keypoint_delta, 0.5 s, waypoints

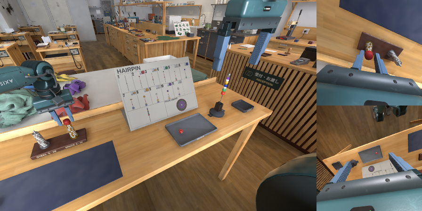R 195 105 329, 0 100 0, -93 0 -36, 110. L -375 362 399, 0 100 1, -81 0 -59, 31. Base. Camera 476, 0 59 81, 100 0 0

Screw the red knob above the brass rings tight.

R500500500 L499500499550502481452500522 B500500500
